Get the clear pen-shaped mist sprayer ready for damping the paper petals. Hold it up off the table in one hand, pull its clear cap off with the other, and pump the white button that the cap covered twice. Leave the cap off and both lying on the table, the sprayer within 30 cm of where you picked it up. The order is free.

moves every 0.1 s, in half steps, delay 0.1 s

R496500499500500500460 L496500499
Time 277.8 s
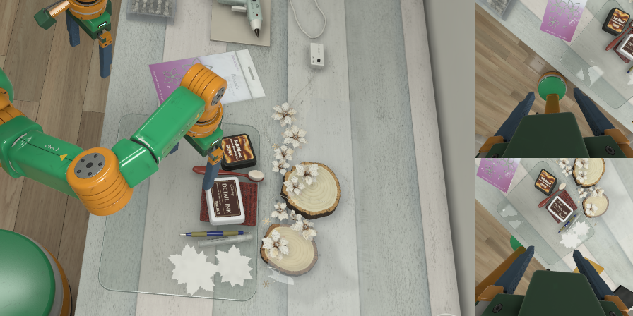C558 R517779410500600501568500427080e483726371 L468787468499600500569501428080e426734495

R498504498500502498460
R502512498501506496460
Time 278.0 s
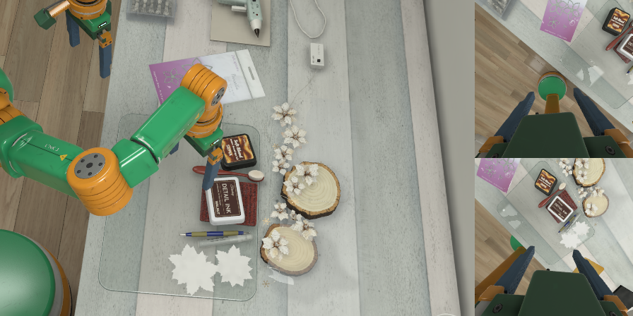C558 R517779410500600501568500427068e483726371 L468787468499600500569501428080e426734495

R509528493503512494462
R516546488505518493500
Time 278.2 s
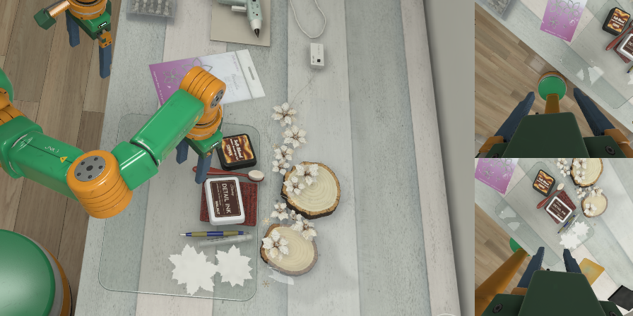C558 R518781410502600501566499425028e483727371 L468787468499600500569501428080e426734495

R520560485506526489500
R525570483506530487500
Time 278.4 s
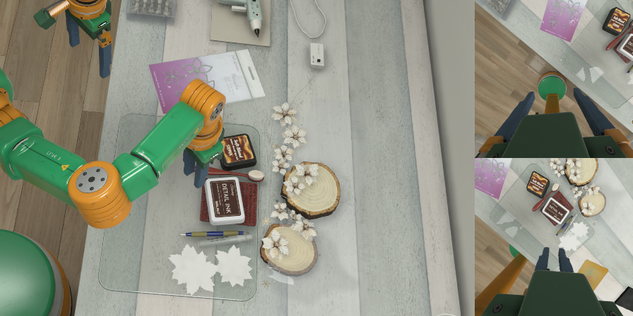C558 R520787408505600503560500420019e484730369 L468787468499600500569501428080e426734495

R527572484506532485500
R527574484506532485500
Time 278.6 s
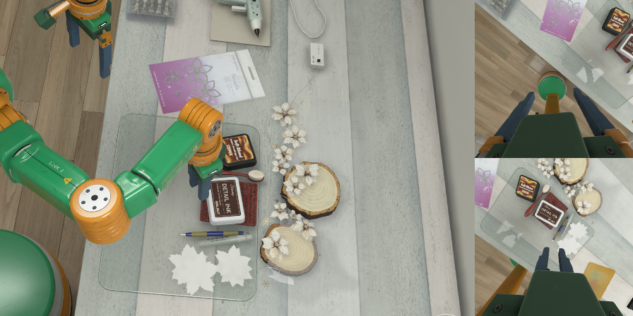C558 R523794406510599505551499414019e484737366 L468787468499600500569501428080e426734495

R527574484504530484500
R525572479504530484500
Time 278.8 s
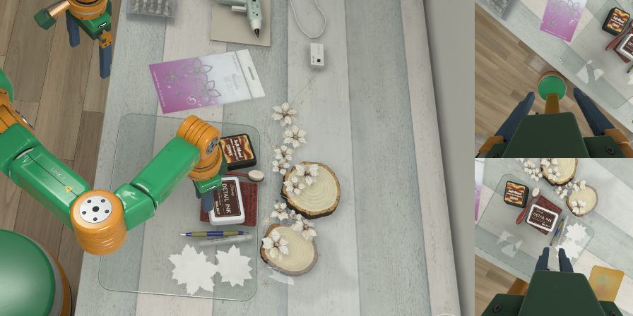C558 R526803405515599506540499408019e483741364 L468787468499600500569501428080e426734495

R523570481506528487500
R518568484504522488500
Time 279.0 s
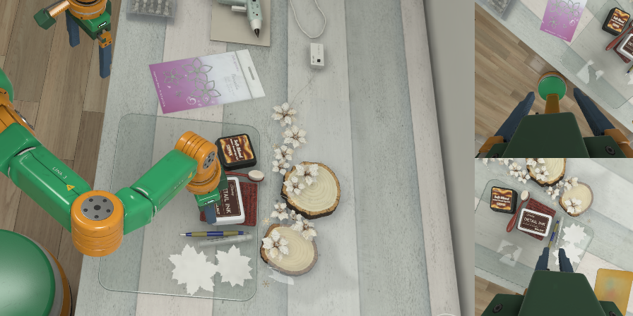C558 R529810403521598506530499405019e483741363 L468787468499600500569501428080e426734495

R512562490501514492500
R505554493501508496500
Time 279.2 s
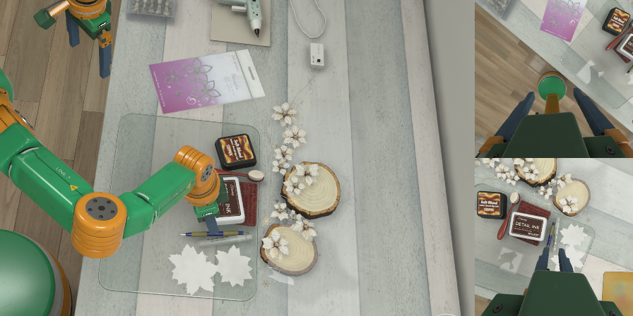C558 R531818402524597505524500403019e483743363 L468787468499600500569501428080e426734495

R499540496
R496526497
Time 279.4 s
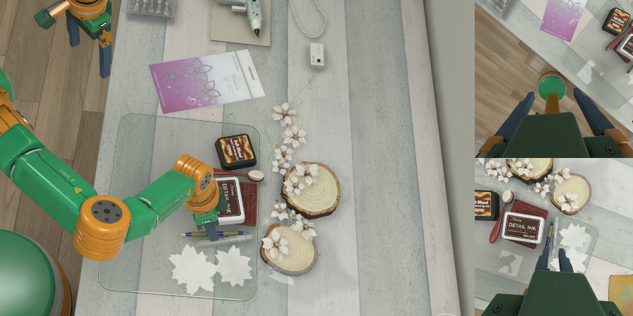C558 R532823402524597505521500402019e484746364 L468787468499600500569501428080e426734495

R496514499500500498500
hold
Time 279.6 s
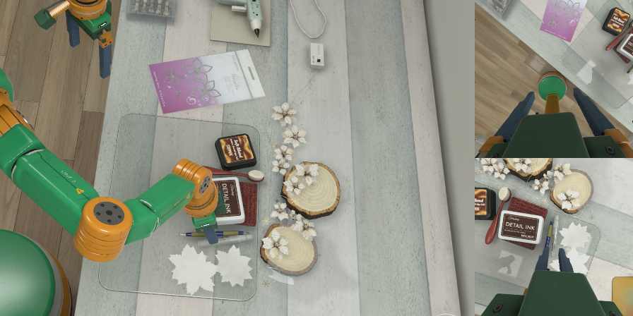C558 R532826401525597505521500402019e484747364 L468787468499600500569501428080e426734495

hold
R498498500
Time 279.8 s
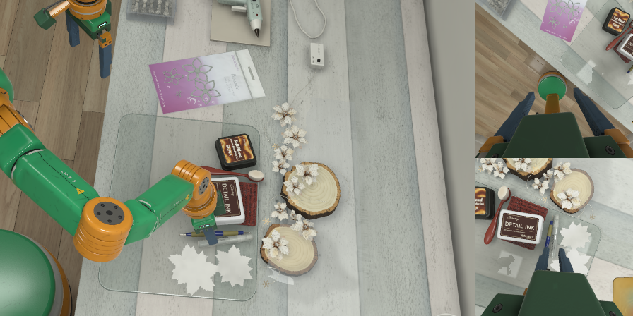C558 R532826401525597505521500402019e484748364 L468787468499600500569501428080e426734495

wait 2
R496498499
hold
R496498499
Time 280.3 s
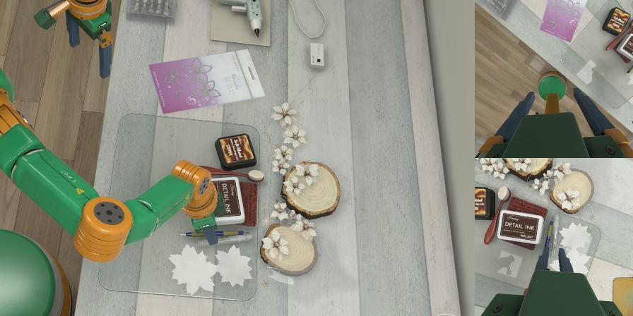C558 R532826401525597506521500402019e484747364 L468787468499600500569501428080e426734495

hold
hold
R496506497
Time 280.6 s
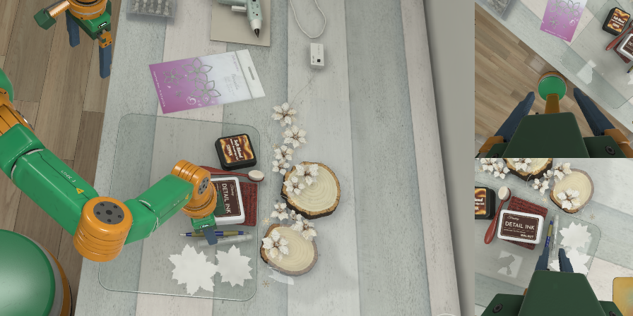C558 R532826401525597506521500402019e484747364 L468787468499600500569501428080e426734495

R492512497
R491518495
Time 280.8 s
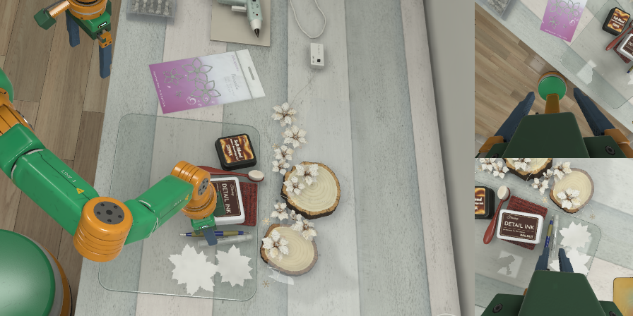C558 R532827401525597506521500402019e484747364 L468787468499600500569501428080e426734495

R492522497
R496520497
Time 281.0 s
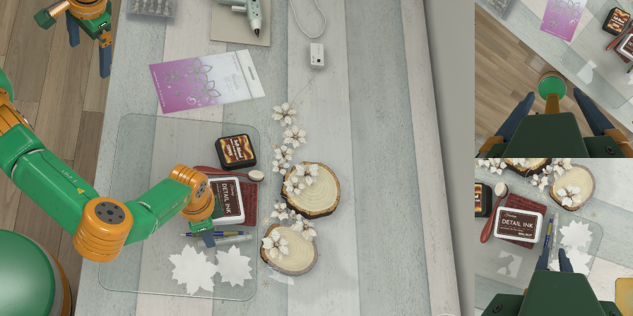C558 R531829401525597506521500402019e484748364 L468787468499600500569501428080e426734495

R496516499
R496512499
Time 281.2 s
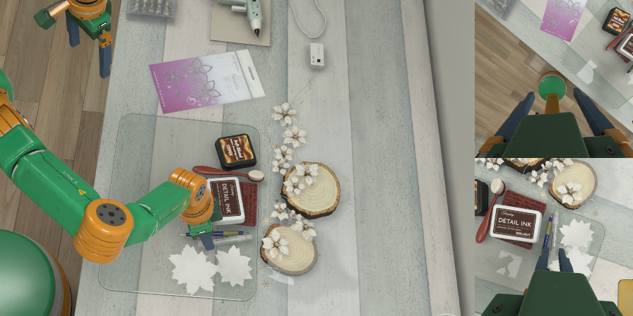C558 R531831401525597506521500402019e485750364 L468787468499600500569501428080e426734495

R496512499
R499512496
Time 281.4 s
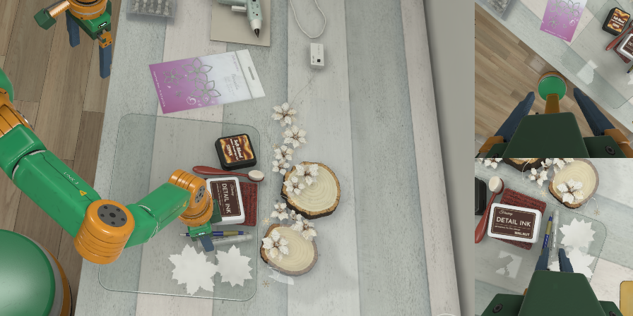C558 R531832401525597506521500402019e485750364 L468787468499600500569501428080e426734495

R499510494
R499512496
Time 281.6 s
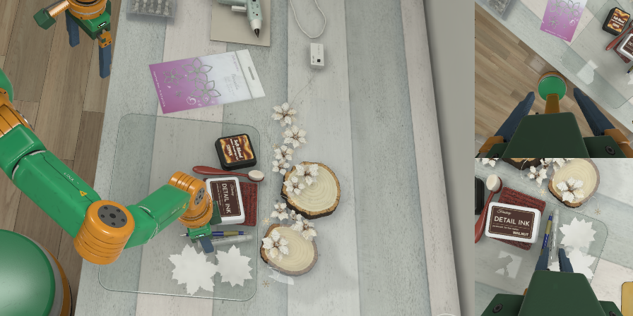C558 R531833400526597506521500402018e485751364 L468787468499600500569501428080e426734495

R498516500
R498510500
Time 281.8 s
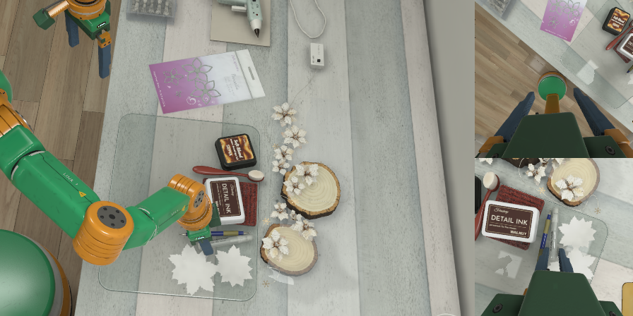C558 R531836400525597506521500402019e485752364 L468787468499600500569501428080e426734495

hold
R496500499
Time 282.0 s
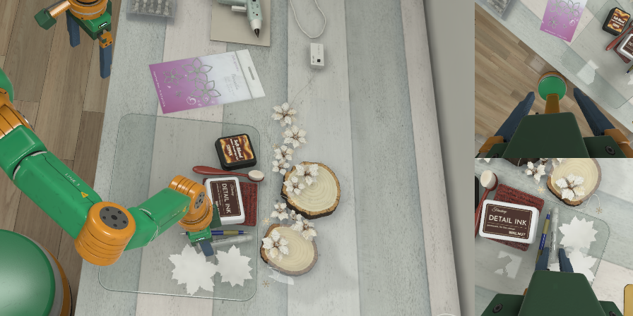C558 R531836400525597506521500402019e485752364 L468787468499600500569501428080e426734495

hold
R498500500500500500481
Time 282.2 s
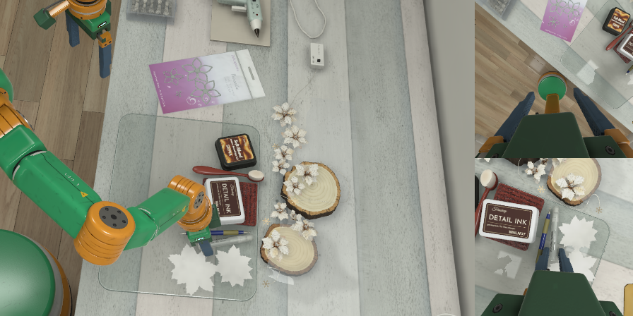C558 R531836400525597505521500402019e485752364 L468787468499600500569501428080e426734495

hold
hold
